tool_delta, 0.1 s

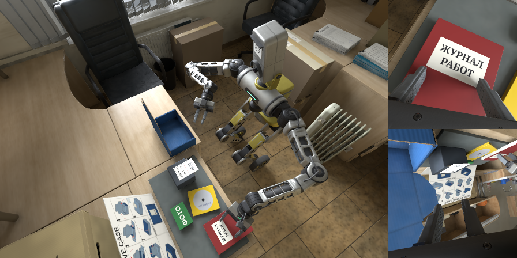R -3 856 581, -34 32 -88, 94 0 -35, 30. L 133 1012 78, -44 81 -40, -67 0 74, 82. Base. Camera 1806, -3 85 53, 100 4 0

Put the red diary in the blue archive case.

R500500500500500500500 L474500491500497500500 B500500500
